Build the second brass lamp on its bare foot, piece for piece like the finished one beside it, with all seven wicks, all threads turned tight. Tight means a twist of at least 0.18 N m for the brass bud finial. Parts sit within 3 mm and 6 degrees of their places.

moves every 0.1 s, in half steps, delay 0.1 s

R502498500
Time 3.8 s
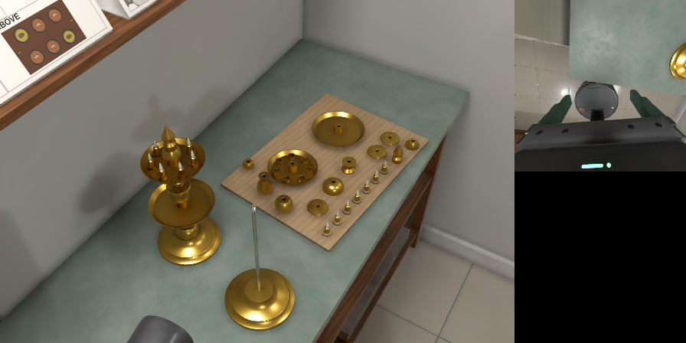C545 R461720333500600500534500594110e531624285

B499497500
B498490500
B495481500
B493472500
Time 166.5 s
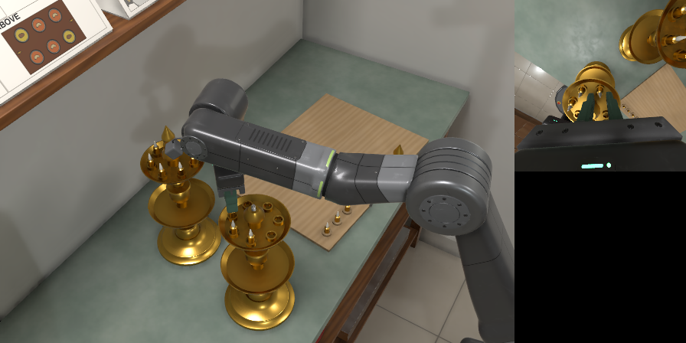C545 R479697426500600500483500599022e558638378

R524490544500510500500
R531520556500512500500
R534542561500512500500
R542552566500514500500
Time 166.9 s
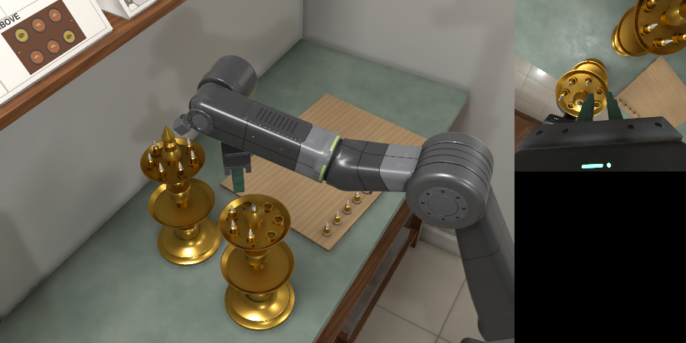C545 R482693433500600500488500599022e559638381

R547556571500516500500
R553558569500518502500
R558558566502518500500
R565556560502518500500
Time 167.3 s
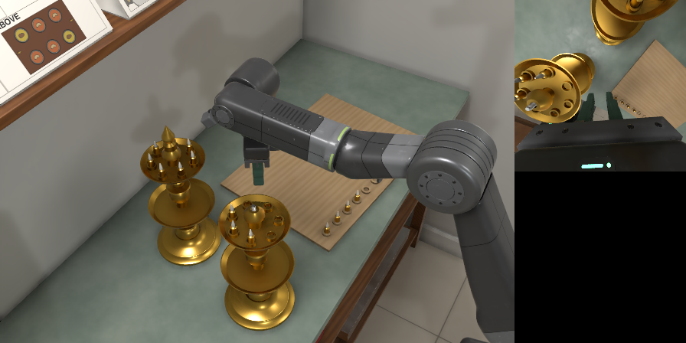C545 R493707450500600499502501600022e562639388

R568558555500518500500
R573556550500518500500
R574556547502518500500
R575556545502516500500
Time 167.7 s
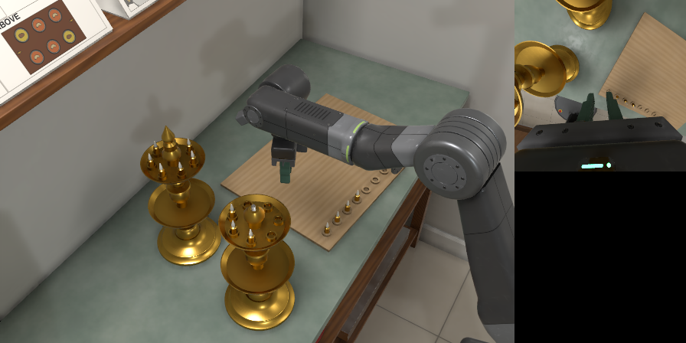C545 R508720463500600499516501599022e566639395

R575556545500516500500
R576556547500518500500
R576556547502518500503
R575556545502518500500
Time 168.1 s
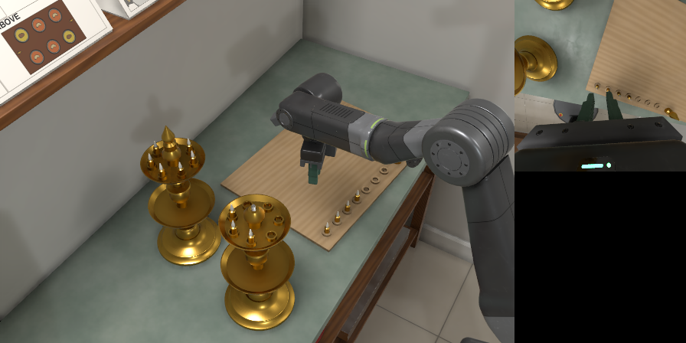C545 R523731472500600499527501596022e571639401

R575556545502518500500
R575556545500518500500
R573554543500516500500
R563546537502514500500
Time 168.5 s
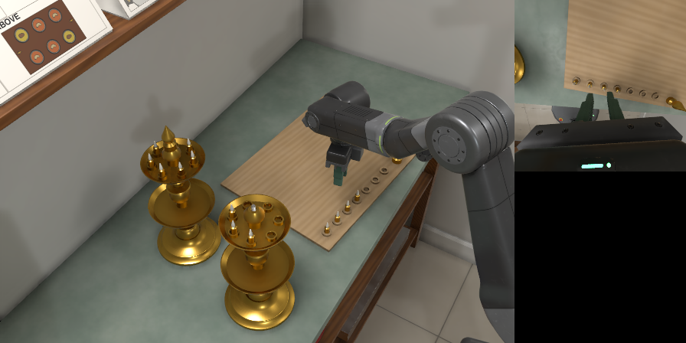C545 R542746484500600499542501591025e574643410

R550540526502512500500
R531536515
R517534508500504500500
R507520502
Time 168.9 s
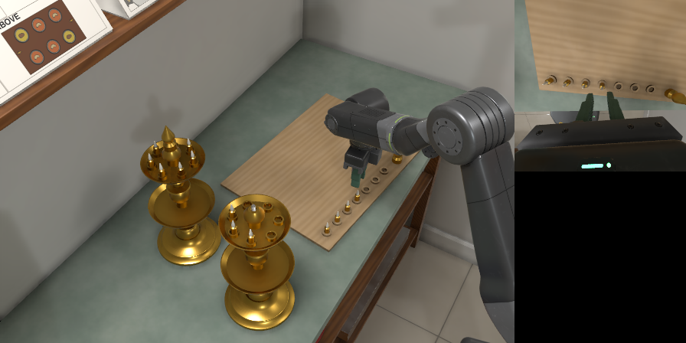C545 R553756491500600500549500587025e577647417

hold
hold
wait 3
R499498496
hold
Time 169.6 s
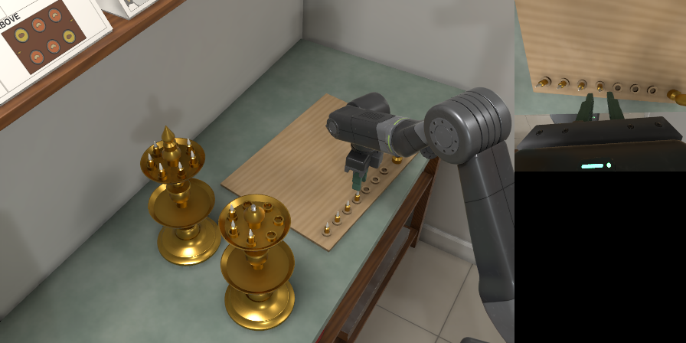C545 R553759492500600500550500586025e576648419

hold
hold
R501518498
R501538498
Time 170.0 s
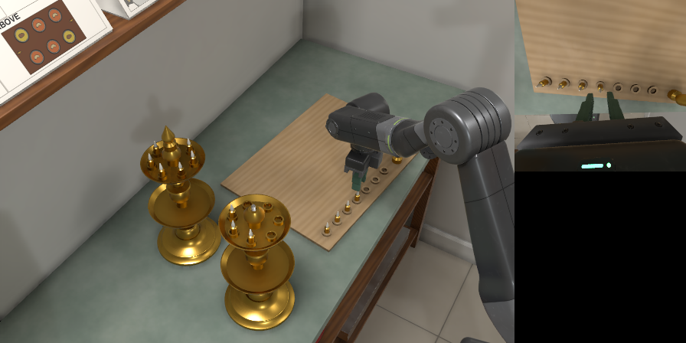C545 R553759492500600500550500586025e576648419

R500546498
R500542498
R501532498
R501520498
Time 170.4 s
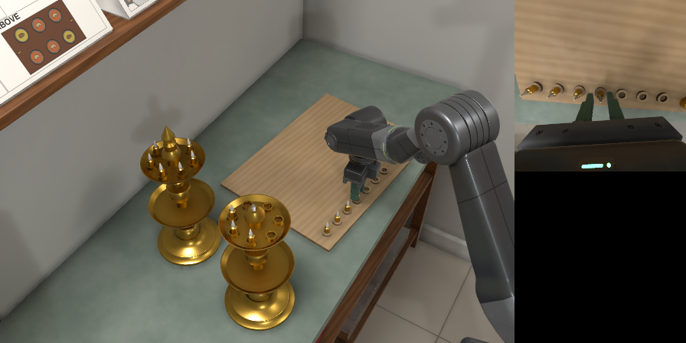C545 R553769492500600499550501586025e574652422

R501508498
hold
hold
R501498498502500500475
hold
